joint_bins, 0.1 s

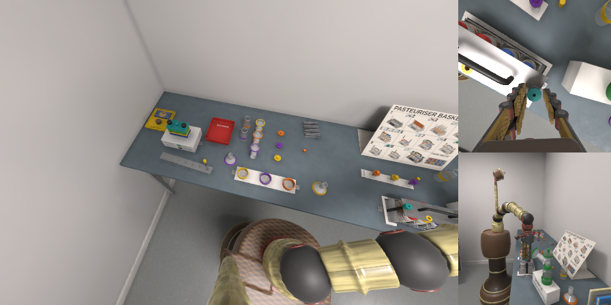R joints 62 63 6 37 0 74 -99, 430 -739 133, 0 0 -100, 60 -80 0, 33. Torso joints 280. Base. Camera 38 201 894, 45 15 -88, 30 -95 -1

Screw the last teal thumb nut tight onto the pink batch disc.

128 127 128 129 127 128 88 64 128 128 128 128
